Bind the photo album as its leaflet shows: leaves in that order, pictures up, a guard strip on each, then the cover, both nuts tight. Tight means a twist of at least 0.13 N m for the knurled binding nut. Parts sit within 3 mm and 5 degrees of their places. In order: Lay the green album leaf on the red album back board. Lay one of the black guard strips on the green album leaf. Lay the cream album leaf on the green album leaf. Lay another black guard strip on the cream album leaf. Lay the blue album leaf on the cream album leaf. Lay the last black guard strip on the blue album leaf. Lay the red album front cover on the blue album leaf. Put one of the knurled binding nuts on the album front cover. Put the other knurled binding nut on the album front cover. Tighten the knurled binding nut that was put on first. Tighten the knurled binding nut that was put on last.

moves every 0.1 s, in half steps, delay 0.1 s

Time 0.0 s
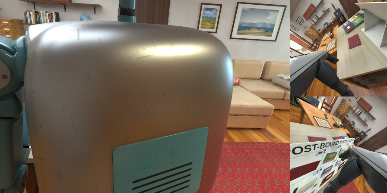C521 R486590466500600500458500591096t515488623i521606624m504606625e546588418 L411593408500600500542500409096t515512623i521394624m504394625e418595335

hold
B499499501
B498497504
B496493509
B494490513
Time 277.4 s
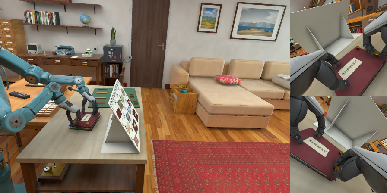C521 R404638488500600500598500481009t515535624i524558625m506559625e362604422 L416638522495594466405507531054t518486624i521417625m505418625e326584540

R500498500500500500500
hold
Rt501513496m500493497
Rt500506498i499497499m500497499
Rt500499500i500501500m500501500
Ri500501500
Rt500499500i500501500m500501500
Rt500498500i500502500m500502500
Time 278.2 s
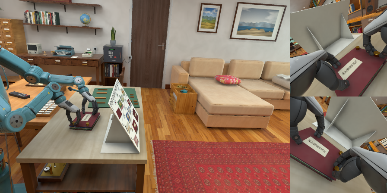C521 R404638488500600500598500481013t515533624i525560625m506561625e362604423 L416638521495594466405506531054t518486624i521417625m505418625e326584540

Rt500497500i500503500m500503500
Rt500494500i500507499m500506499
Rt500496500i499506500m500505500
Ri499504500
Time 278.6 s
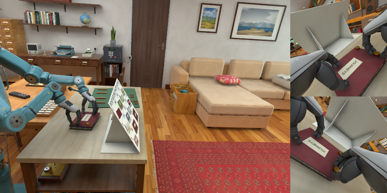C521 R404637488500600500598500481020t515529624i525564625m506564625e362604423 L416638521495594466405506531054t518486624i521417625m505418625e326584540

hold
R500500500500492500500m501500500
R500500500500480500500
R500502500499452501500
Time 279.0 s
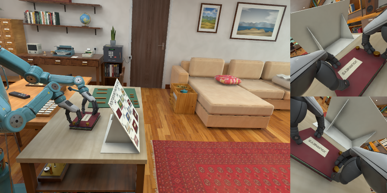C521 R404637488500600500598500483026t515527624i524567625m506567625e362604422 L416638522495594466405506531054t518486624i521417625m505418625e326584540

R503502500499418501500e542492421
R503500500500398500500
R503500500501392501500
R500500500501392501500
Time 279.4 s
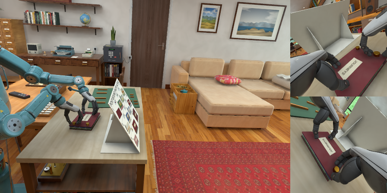C521 R404638488500600499594500534026t515527624i524568625m507567625e369603409 L416638521495594466405506531054t518486624i521417625m505418625e326584540

R500500500501390501500e577442430
R500500500501390501500
R504498499503392503500
R503498500501394504500
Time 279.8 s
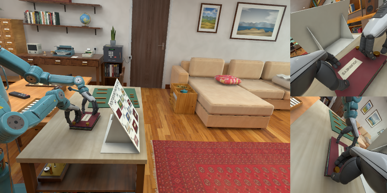C521 R403638488501600499542501591026t515527624i524568625m507567625e384592395 L416638521495594466405506531054t518486624i521417625m505418625e326584540

R506498500500396503500
R504498502501396501500
R503498503501394501500
R503498503500392503500
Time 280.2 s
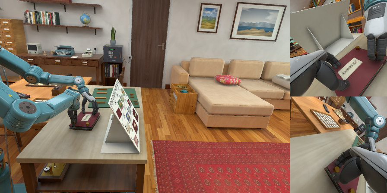C521 R404638488501600499468501595026t515527624i524568625m507567625e396580398 L416638521495594466405506531054t518486624i521417625m505418625e326584540

R501498504500392503500
R500498503500392503500
R500500500499390501500
R501500501500390500500
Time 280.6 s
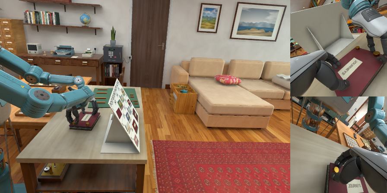C521 R404638488500600500410500544026t515527624i524568625m507567625e399576418 L416638521495594466405506531054t518486624i521417625m505418625e326584540

R501498501500392500500
R501498501499392499500
R500500500497392497500
R500500500497392497500
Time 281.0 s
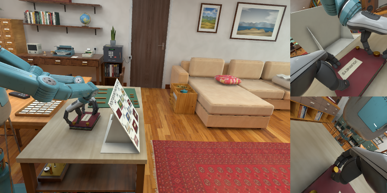C521 R404638488499600501405500468026t515527624i524568625m507567625e395570441 L416638521495594466405506531054t518486624i521417625m505418625e326584540

R501498501497392497500e482474549
R501498501497418500500
R503500500497460500500
hold
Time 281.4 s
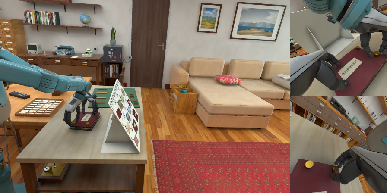C521 R403637488499600500453500412026t515527624i524568625m507567625e391565451 L416638521495594466405507531054t518486624i521417625m505418625e326584540

hold
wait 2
Rt500499500i500501500
R503502497t500503500i500497500m500495500
R504502496
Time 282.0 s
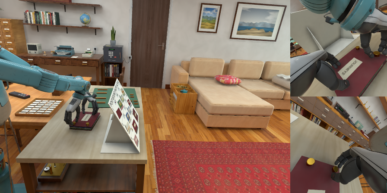C521 R404637488500600500454500411026t515527624i524568625m507567625e391565451 L416638521495594466405506531054t518486624i521417625m505418625e326584540

Ri500496500m500495500
Rt500503500i500496500m500495500
Rm500495500
Rt500498500i500496500m500495500
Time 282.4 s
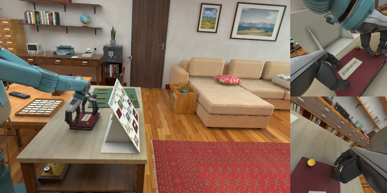C521 R404638488500600500454500411017t515530624i524563625m507560625e391565451 L416638521495594466405506531054t518486624i521417625m505418625e326584540

Ri500496500m500500499
R501502501500508500500i500496500m500500499
R501502501500544500500i500496500
R501500501500584500500i500496500
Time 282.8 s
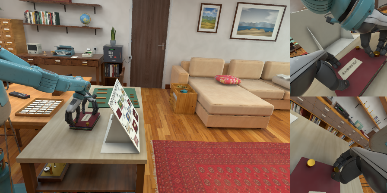C521 R404638488500600500449500414017t515528624i524559625m507560625e391565451 L416638521495594466405506531054t518486624i521417625m505418625e326584540

R501500501500606500500t501504500i499499500m499498500
R501502501500610500500t501511498i499497498m499495498
R501502501500610500500t502517495i498494497m499491496e538518406
R501500501501610499500t501515495i498493497
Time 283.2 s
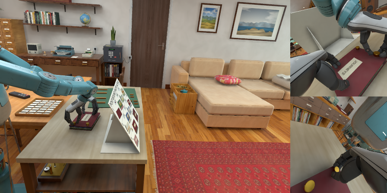C521 R404638488500600499407500463012t515531624i524557625m506560625e395568443 L416638521495594466405506531054t518486624i521417625m505418625e326584540

R500498500500610500500t501514496i498491497m500490496
R501498501501612501500
R501498501503612500500
R503498500501610499500e495516388
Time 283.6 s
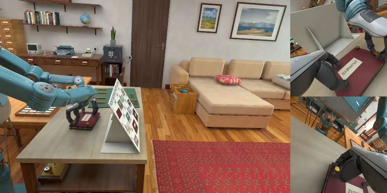C521 R404638488500600499409501541010t516533623i523557625m507559625e400574419 L416638522495594466405506531054t518486624i521417625m505418625e326584540

R503498500503604500500
R503500500501598501500
R501500501500596500500e477518439
R500500500500596500500
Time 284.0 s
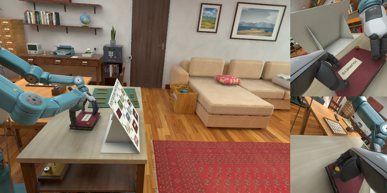C521 R404638488500600499463501593010t516533624i523557625m507559625e399577399 L416638521495594466405507531054t518486624i521417625m505418625e326584540

R500500500501598499500
R500500500501604499500
R500498500501610499500
R501498501499612499500
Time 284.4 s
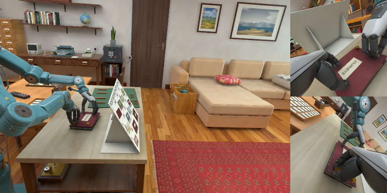C521 R404638488500600500533501595010t516533624i523557625m507559626e391585393 L416638521495594466405507531054t518486624i521417625m505418625e326584540

R503500500499612499500
R501498499499612499500
R500498500499612499500
R499500499497612497500e447528605
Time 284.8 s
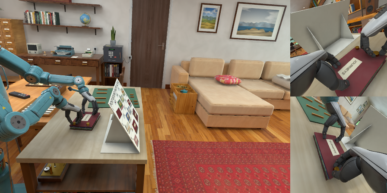C521 R404638488499600501591501542010t516533624i524557625m507559626e377598404 L416638521495594466405507531054t518486624i521417625m505418625e326584540

R497498500496592498500
R497498500497550500500
hold
hold
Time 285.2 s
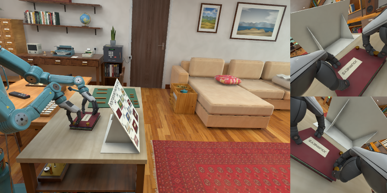C521 R404638488500600501598500481010t516533624i524557625m507559626e368602421 L416638521495594466405507531054t518486624i521417625m505418625e326584540

hold
Rt500512496i499494498m499492496
Rt500504499i500498499m500497499
Rt500499500i500501500m500501500
Rt500499500m500501500
Rt500498500i499501500m500502500
Rt500498500i499502500
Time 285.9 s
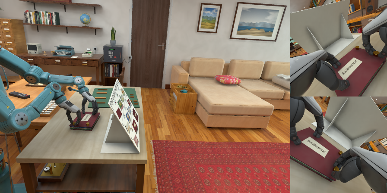C521 R404638488500600500598500480014t516531624i524559625m507561626e368602421 L416638521495594466405507531054t518486624i521417625m505418625e326584540

Rt500495500i500506499m500506499
Ri500508499m500506499
R500500500i500507500
Rt499499500i500503500
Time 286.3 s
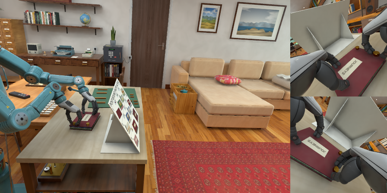C521 R404638488500600500598500481025t516527624i524566625m507567625e368602421 L416638521495594466405507531054t518486624i521417625m505418625e326584540

R500500500500498500500
R501500501500490500500i500499500
R501502501500476500500
R501502501500444500500
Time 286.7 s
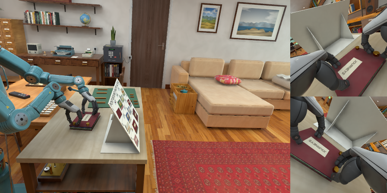C521 R404638488500600500599500489027t515526624i524567625m507568625e369602419 L416638521495594466405507531054t518486624i521417625m505418625e326584540

R500500500500414500500e543484417
R501500499500396500500
R501500499500392500500
R500500500500390503500
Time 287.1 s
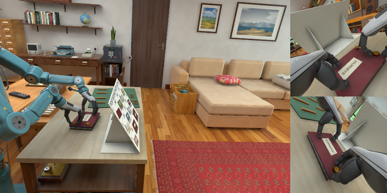C521 R404638488501600499584500555026t515526624i524567625m507568625e379597401 L416638521495594466405507531054t518486624i521417625m505418625e326584540

R500500500500392503500e567434439
R501500501501394501500
R503500500503396503500
R503500500501400504500
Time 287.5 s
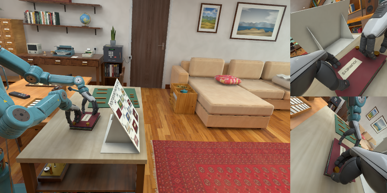C521 R404638488501600499530501595026t515526624i524567625m507568625e389586394 L416638521495594466405507531054t518486624i521417625m505418625e326584540

R504498502500404503500
R504498502501404501500
R503498503503402503500
R501498501501400501500
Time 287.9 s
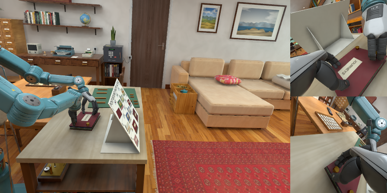C521 R404638488501600499461501592026t515526624i524567625m507568625e399576398 L416638521495594466405507531054t518486624i521417625m505418625e326584540

R500498503501396501500
R500500503499394501500
R500500503499392501500
R501500501499390501500e490468623
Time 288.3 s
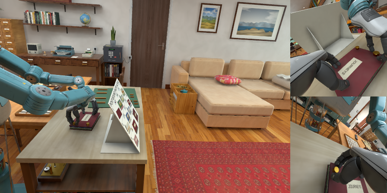C521 R404638488500600500409500541026t515526624i524567625m507568625e401573416 L416638521495594466405507531054t518486624i521417625m505418625e326584540

R501500501499390499500
R501498501499392499500
R500500500499392499500
R501500501499392499500e465476578
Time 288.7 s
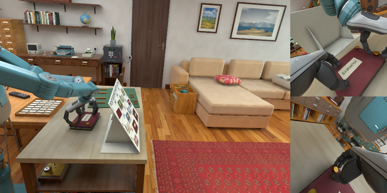C521 R404638488499600501407500464026t515526624i524567625m507568625e397568439 L416638521495594466405507531054t518486624i521417625m505418625e326584540

R503500500497392497500
R503500500497408497500
R501500501499448499500
hold
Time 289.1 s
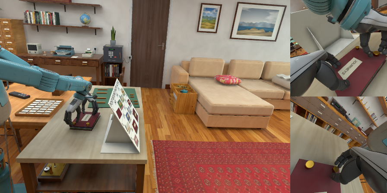C521 R404638488500600500453500412026t515526624i524567625m507568625e392564451 L416638521495594466405507531054t518486624i521417625m505418625e326584540

R500500500500498500500
R500502500
hold
hold
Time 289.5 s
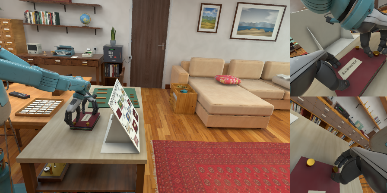C521 R404638488500600500454500411026t515526624i524567625m507568625e392564451 L416638521495594466405507531054t518486624i521417625m505418625e326584540

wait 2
R503502500t500503500i500497500m500496500
R504502499t500504500m500495500
Ri500497500m500495500
Rt500503500i500496500m500495500
Rt500503500m500495500
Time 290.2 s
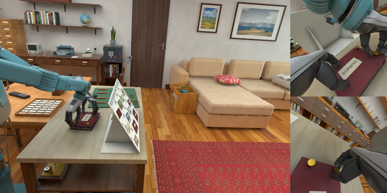C521 R405638488500600500454500411019t515529624i524564625m507563625e392564451 L416638521495594466405507531054t518486624i521417625m505418625e326584540

Ri500496500m500495500
Rt500498500i500496500m500500499
R501500499500506500500i500496500m500500499
R501500499500544500500i500496500
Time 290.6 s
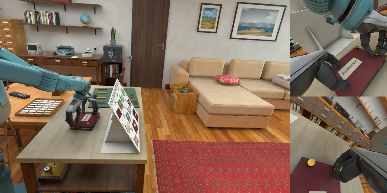C521 R405638488500600500454500411015t515530624i524560625m507560626e392564451 L416638521495594466405507531054t518486624i521417625m505418625e326584540

R501502501500586500500t500504500i500499500m499498500
R501502501500606500500t501511497i499497498m499495498
R501502501500610500500t501517495i498494497m499491496e536512432
R500500500500610500500t502516495i498493497m500491496
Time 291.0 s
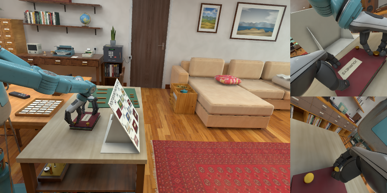C521 R405638487500600500411500454012t515532624i524558625m506560625e396567442 L416638521495594466405507531054t518487624i521417625m505418625e326584540

R500498500500610500500i499492497
R501498501501610501500
R503498500501610501500m499491496e517520379
R503498500500610500500
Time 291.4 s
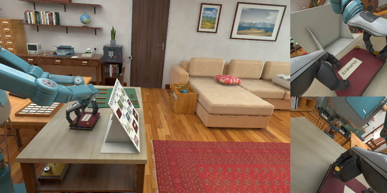C521 R405638487501600499402501522010t516534623i524557625m507560625e401571425 L416638521495594466405507531055t518487624i521417625m505418625e326584540

R501498501500610500500
R501498501501606499500
R503498500501600499500
R501500499503594500500
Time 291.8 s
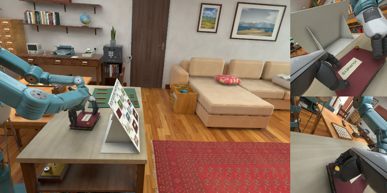C521 R405638487501600498455502589009t516534623i525557625m506559625e401574399 L416638521495594466405507531054t518486624i521417625m505418625e326584540

R500500500503590500500
R499498501501590499500e467538470
R500498503501596499500
R501498501501604499500
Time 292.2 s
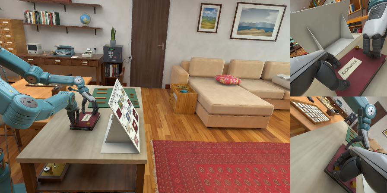C521 R404638487500600499511501599009t516534623i525557625m506560625e397577393 L416638521495594466405507531055t518487624i521417625m505417625e326584540

R501498501501608499500
R501498501500610497500
R503498500499612499500
R503498500499614499500e445546591
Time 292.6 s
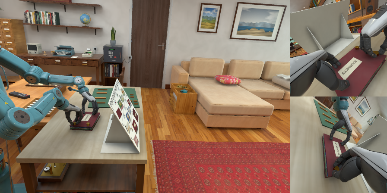C521 R404638488500600500577500564009t516534623i525557625m506559625e386591398 L416638521495594466405507531055t518487624i521417625m505417625e326585540

R501498501499612499500t500514495
R500498500499600499500
R497498500499562499500
hold
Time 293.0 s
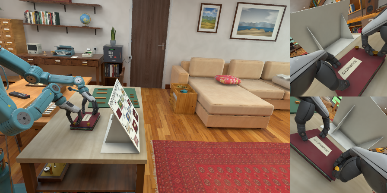C521 R405638488500600501600501491010t515534623i525557625m506559625e374599417 L416638521495594466405507531055t518487624i521417625m505417625e326584540

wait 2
Rt500510497i498495498m500494497
Rt500503499i499498499m500498499
Rt500499500i500501500m500501500
R500498500t500499500i500501500m500501500
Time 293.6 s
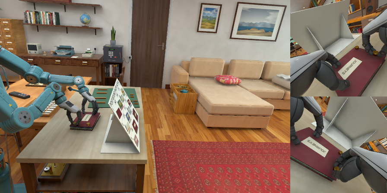C521 R405638488500600500598500480011t515533624i525559625m506560625e372600420 L416638521495594466405507531055t518487624i521417625m505417625e326584540

Rt500498500i500501500m500502500
R500500500499500501500t500498500i500502500m500502500
Rt500495500i500506500m500505500
Ri500507500m500505500
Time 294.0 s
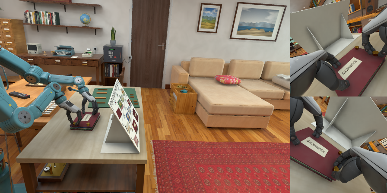C521 R405638487500600500598500480017t515530624i525561625m506563625e373600420 L416638521495594466405507531055t518487624i521417625m505417625e326584540

Ri499505500
hold
R500500500500496500500t500499501
R500500500500488500500
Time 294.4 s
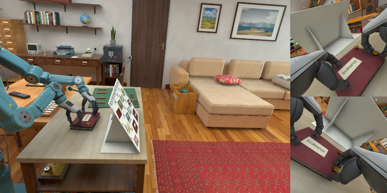C521 R405638487500600500598500481026t515527624i524567625m506567625e373600420 L416638521495594466405507531055t518487624i521417625m505417625e326584540

R500502500500470500500
R501502501500438500500e534486439
R501500501500408500500
R501500499501394501500
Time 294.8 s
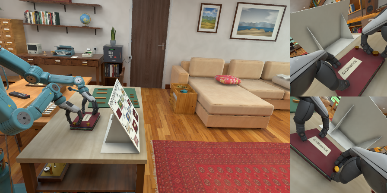C521 R405638488500600500600500504026t515526625i524567625m506567625e376599414 L416638521495594466405507531055t518487624i521417625m505417625e326584540

R500500500501392501500
R500500500501392501500e560440429
R501500501501392501500
R501500499500396503500
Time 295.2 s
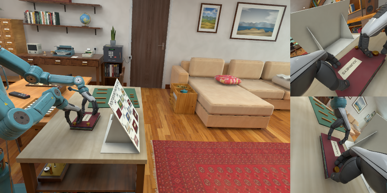C521 R404638487501600499561500579026t515526625i524567625m506567625e390586394 L416638521495594466405507531055t518487624i521417625m505417625e326584540

R503498500500400503500
R503498500501406501500
R504498502501410501500
R506500500500412503500
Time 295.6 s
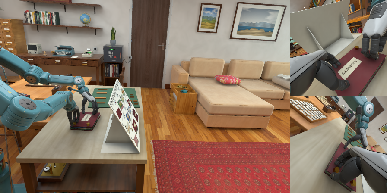C521 R404638487501600499502501600026t515526625i524567625m506567625e398576394 L416638521495594466405507531055t518487624i521417625m505417625e326584540

R504498502500410503500
R501498504501406501500
R501498504501400501500
R500500503501394501500e504486605
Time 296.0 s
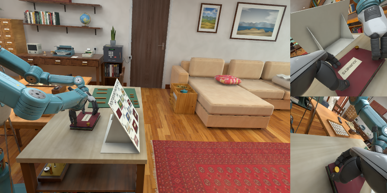C521 R405638487501600499441501581026t515526625i524567625m506567625e402572404 L416638521495594466405507531055t518487624i521417625m505417625e326584540

R500500503499390501500
R501500501499390499500
R500500500499392499500e482474619
R501500499497392500500
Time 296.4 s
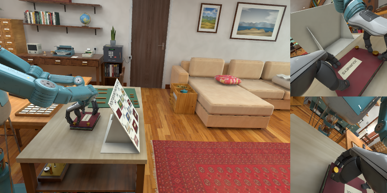C521 R405638488500600501401500516026t515526625i524567625m506567625e401569427 L416638521495594466405507531055t518487624i521417625m505417625e326584540

R503498500499392499500
R501500501499392499500
R503500500497390497500
R503500500497400497500
